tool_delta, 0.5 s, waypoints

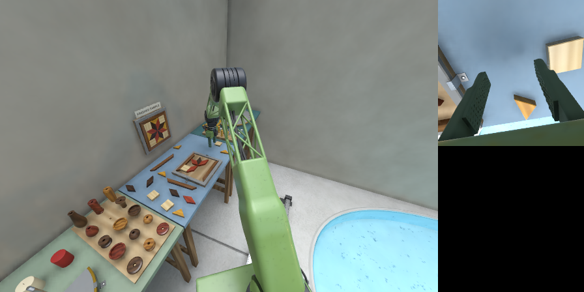R -53 668 958, 0 100 0, 44 0 90, 61. Base. Head -12 36. Camera 721, 0 58 81, 100 0 0

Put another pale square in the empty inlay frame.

R487582523499500501500 B500500500 E501500
